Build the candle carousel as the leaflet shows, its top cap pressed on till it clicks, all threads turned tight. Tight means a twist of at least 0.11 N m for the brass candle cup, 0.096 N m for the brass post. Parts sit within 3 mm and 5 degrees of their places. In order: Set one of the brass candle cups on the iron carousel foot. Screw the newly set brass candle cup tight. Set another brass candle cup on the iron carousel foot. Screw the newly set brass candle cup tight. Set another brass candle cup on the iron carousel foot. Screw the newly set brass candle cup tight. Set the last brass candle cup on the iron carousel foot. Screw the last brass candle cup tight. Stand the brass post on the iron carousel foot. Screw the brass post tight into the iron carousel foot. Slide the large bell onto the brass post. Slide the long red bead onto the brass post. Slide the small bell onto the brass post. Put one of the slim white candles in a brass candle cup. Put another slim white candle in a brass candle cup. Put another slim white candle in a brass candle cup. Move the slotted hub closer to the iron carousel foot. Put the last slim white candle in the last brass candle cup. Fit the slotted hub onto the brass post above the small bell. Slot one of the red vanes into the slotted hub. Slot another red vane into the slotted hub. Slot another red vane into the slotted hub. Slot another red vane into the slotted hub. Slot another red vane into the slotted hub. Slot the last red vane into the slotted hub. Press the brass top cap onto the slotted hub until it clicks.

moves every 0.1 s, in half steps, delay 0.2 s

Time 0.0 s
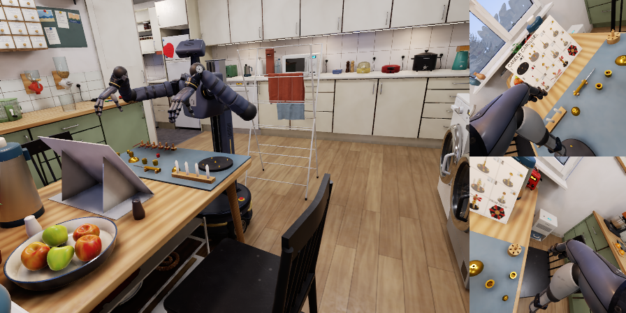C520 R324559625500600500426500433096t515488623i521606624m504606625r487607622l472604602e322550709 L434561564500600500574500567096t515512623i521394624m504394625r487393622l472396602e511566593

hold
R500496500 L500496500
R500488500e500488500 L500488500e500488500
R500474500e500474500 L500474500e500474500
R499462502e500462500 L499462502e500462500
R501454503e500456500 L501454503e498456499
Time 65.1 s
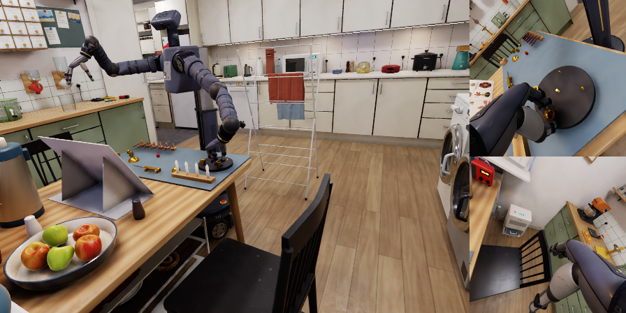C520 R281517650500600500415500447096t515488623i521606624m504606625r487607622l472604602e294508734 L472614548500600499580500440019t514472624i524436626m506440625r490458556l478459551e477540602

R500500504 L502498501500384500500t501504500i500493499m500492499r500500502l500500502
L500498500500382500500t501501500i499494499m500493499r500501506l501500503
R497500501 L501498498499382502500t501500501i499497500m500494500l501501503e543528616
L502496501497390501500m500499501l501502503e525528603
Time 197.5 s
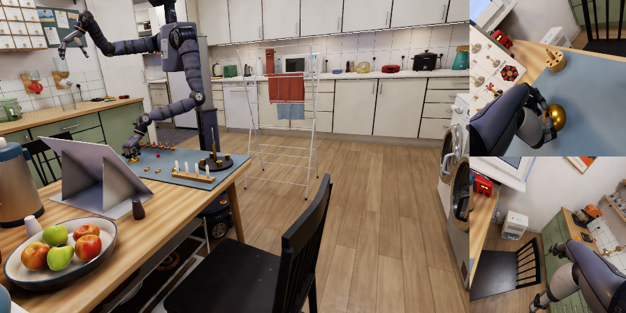C520 R282485650500600500415500447096t515488623i521606624m504606625r487607622l472604602e294476734 L353620598500600500574500568005t517468606i518440608m506457574r490460566l479461559e443552644

Li500503500
Lt500498499i500502499r500500499
Lt501494498i501503498m500500497r500500497l500500498
hold
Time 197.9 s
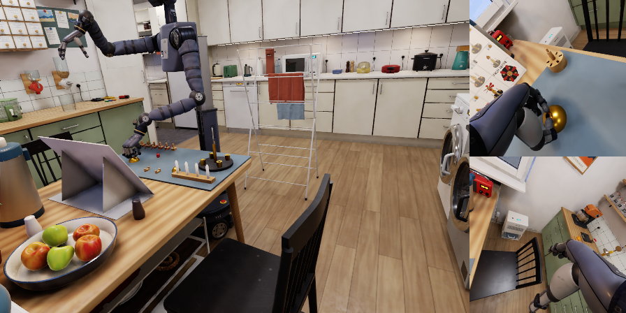C520 R282485650500600500415500447096t515488623i521606624m504606625r487607622l472604602e294476734 L353619598500600500574500568005t517470607i519444608m506457574r490460566l479461559e443552644

Lt501494497i501505497m500500497r500500497l501500497
R500500500 Lm500500497r500500497
Lm500500497r500500497l501499497
Lm500500497r500500497
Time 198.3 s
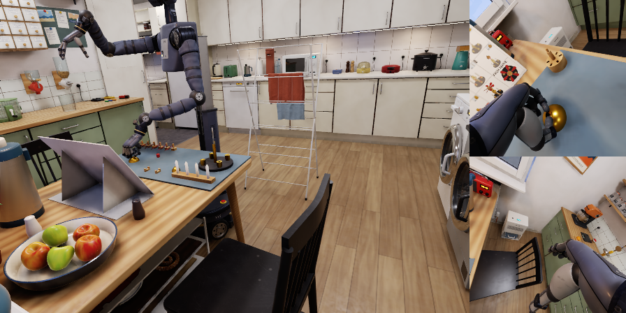C520 R282485651500600500415500447096t515488623i521606624m504606625r487607622l472604602e294476734 L353619598500600500574500568003t518468607i519443608m506457571r490460563l479461557e443552644

hold
Lt500496497m500500497r500499497l500500498
L503492499
L511468497m500500497l500499498
L527446492500496500500
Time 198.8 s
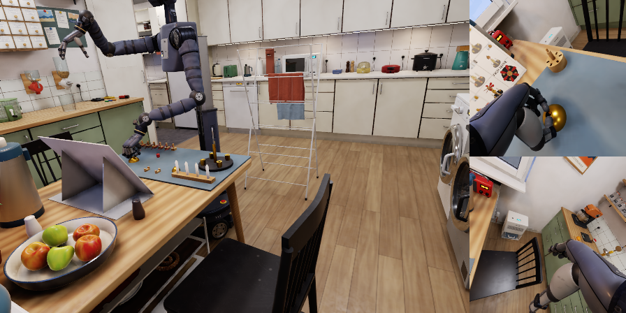C520 R282485651500600500415500447096t515488623i521606624m504606625r487607622l472604602e294476734 L353619598500600500574500568003t518467607i519442608m506457567r490460559l479460554e443552644

L555438483500486500500m500499498r499499499l500499499
L579438477500476500500
L592442474500472500500
L598448472500472500500m500499499r500499499l500499499
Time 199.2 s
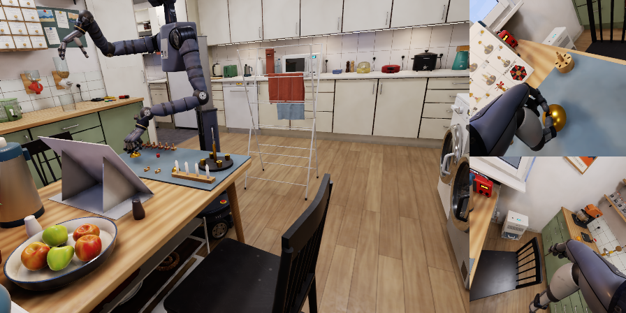C520 R282485650500600500415500447096t515488623i521606624m504606625r487607622l472604602e294476734 L359610596500600500571500571003t518467607i519442608m506456564r490459557l479459552e450551644

L598450472500474500500
L597452474498474499500
L597452474498474499500
L598452472501474498500
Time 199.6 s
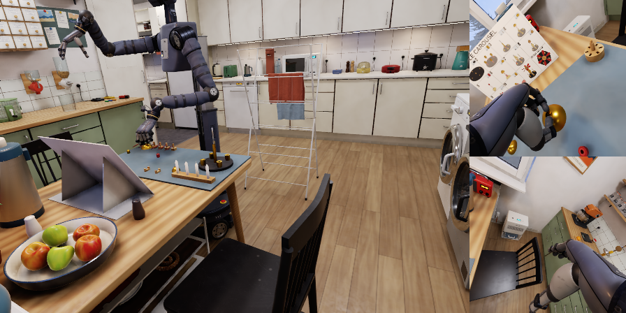C520 R282485650500600500415500447096t515488623i521606624m504606625r487607622l472604602e294476734 L379598590500600500555500584004t518467607i519442608m506455562r490458556l478458551e464547649

L598452472501474498500
L598456472500474500500e551470515
L600458473500474500500
L601458471501474498500
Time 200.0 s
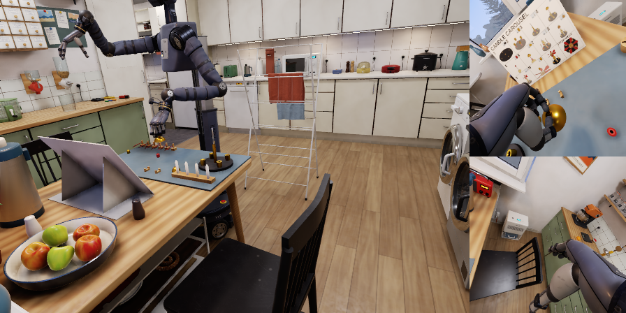C520 R282485651500600500415500447096t515488623i521606624m504606625r487607622l472604602e294476734 L400588584500600500538500593004t518467607i519442608m506455562r490458556l478458551e476542653

L601458471501474498500
L601460471498474499500
L602462472498474499500
L602464472501474498500
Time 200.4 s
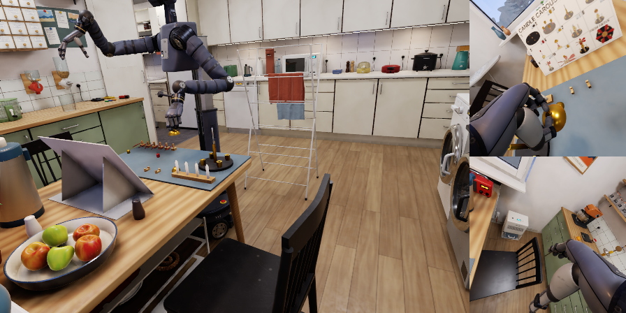C520 R282485650500600500415500447096t515488623i521606624m504606625r487607622l472604602e294476734 L421579577500600500520500598004t518467607i519442608m506455562r490458556l478458551e485535656

L601464471501474498500
L601466471500474500500e526474507
L601468471500472500500e524476506
L594474474500474500500
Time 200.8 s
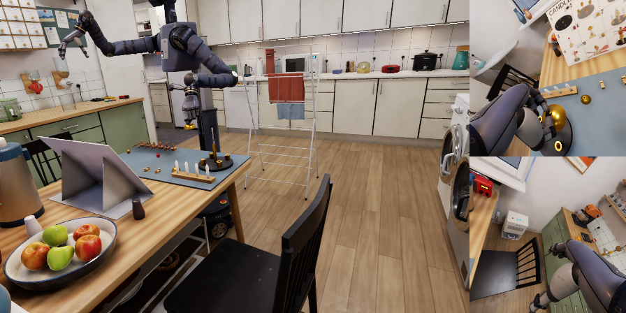C520 R282485651500600500415500447096t515488623i521606624m504606625r487607622l472604602e294476734 L443571571500600500500500600004t518467607i519442608m506455562r490458556l478458551e492530660

L581484478498478499500
L562498484499484497500
L539516487
L520524493500498500500
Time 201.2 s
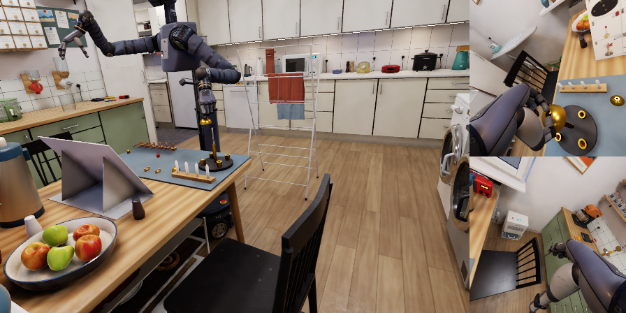C520 R282485650500600500415500447096t515488623i521606624m504606625r487607622l472604602e294476734 L462566565499600500482500598004t518467607i519442608m506455562r490458556l478458551e495526661

L508518498
hold
hold
hold
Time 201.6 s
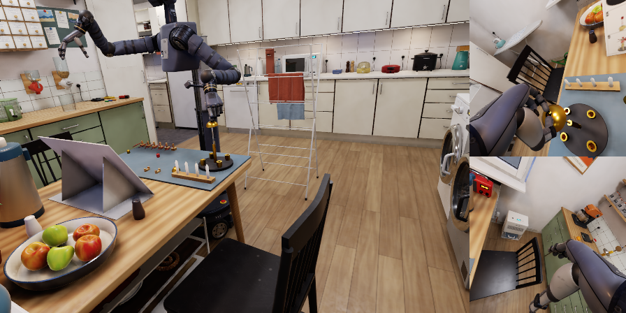C520 R282485650500600500415500447096t515488623i521606624m504606625r487607622l472604602e294476734 L468569563500600500478500598004t518467607i519442608m506455562r490458556l478458551e495526661

hold
L500502500500500504500
L502502501498500508500
L502504501499500511500
L501504503499500511500
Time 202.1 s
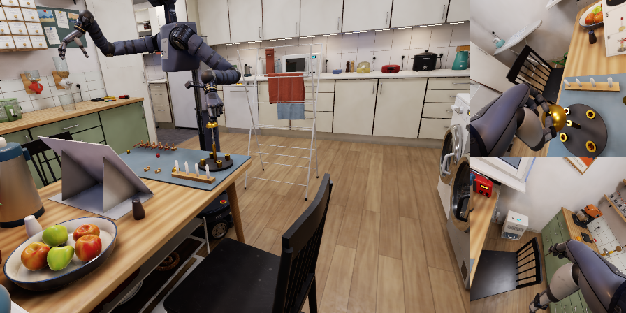C520 R282485650500600500415500447096t515488623i521606624m504606625r487607622l472604602e294476734 L468570563498600500479500598004t518467607i519442608m506455562r490458556l478458551e495526662

L499510502
L500516500
L500520500
L500522500
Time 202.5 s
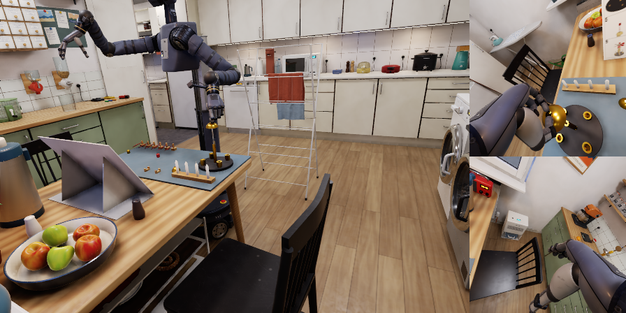C520 R282485651500600500415500447096t515488623i521606624m504606625r487607622l472604602e294476734 L468571563492600499479499598004t518467607i519442608m506455562r490458556l478458551e495527664

L500530500
L500536500
L499548502
L502558501
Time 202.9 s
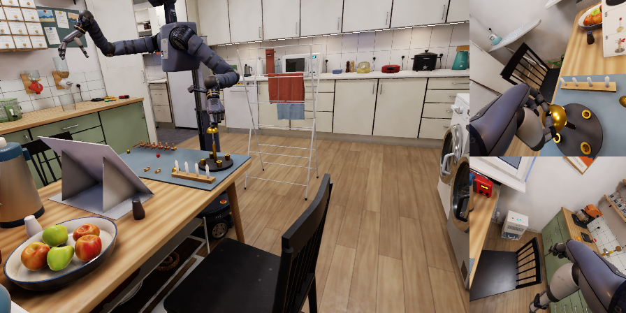C520 R282485650500600500415500447096t515488623i521606624m504606625r487607622l472604602e294476734 L468577563492600499479499598004t518467607i519442608m506455562r490458556l478458551e493528664

L500556500
L500546500
L499534502e494508499
L502524501e497504498
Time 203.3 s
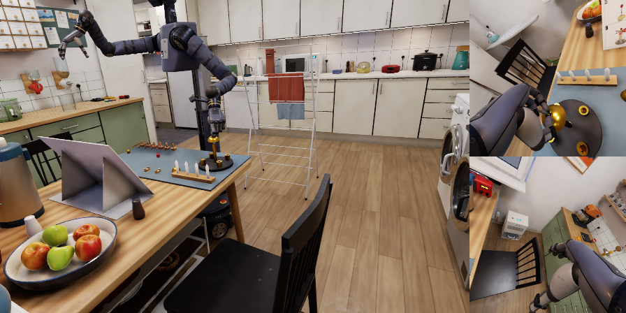C520 R282485650500600500415500447096t515488623i521606624m504606625r487607622l472604602e294476734 L468588563492600499479499598004t518467607i519442608m506455562r490458556l478458551e490532665

L500520500e496504500
L499518502
L499510502
L500502500
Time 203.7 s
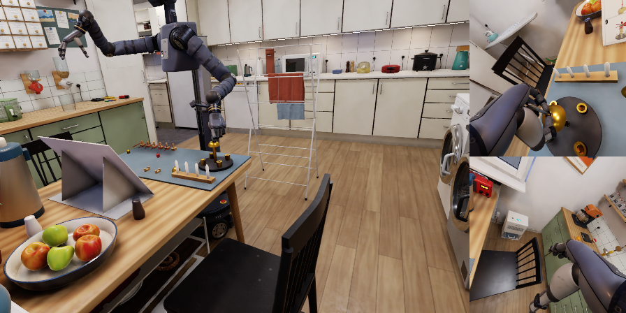C520 R282485650500600500415500447096t515488623i521606624m504606625r487607622l472604602e294476734 L468595563492600499479499598004t518467607i519442608m506455562r490458556l478458551e488534665

hold
hold
L500500500500496500500t499498499i500503499
L500500500500492500500t500501500i500501500
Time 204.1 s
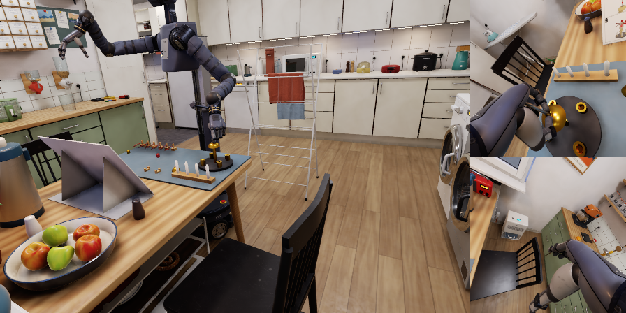C520 R282485650500600500415500447096t515488623i521606624m504606625r487607622l472604602e294476734 L468595563492600499479499598004t518467607i519442608m506455562r490458556l478458551e488534665

Lt500502500i500498500
Lt500503501i500497500
Lt500504500i499494500m500500501
L502496501t500504499i499492499m500501505r500502503l500501501
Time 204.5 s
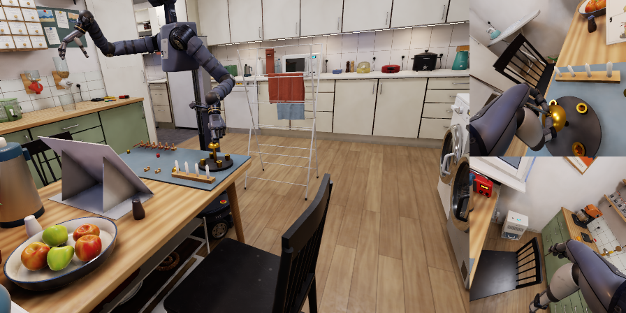C520 R282485650500600500415500447096t515488623i521606624m504606625r487607622l472604602e294476734 L468595563492600499475499597006t517469607i518441608m506455562r490458556l478458551e486535665

L500474500m500501506r500502506l501502505
L500446500i500497500m500500506r500501505l500502504
L500418500m500500506r500500503l500501506
L496404503t500502500i500498500m500501505r500500502l500501504
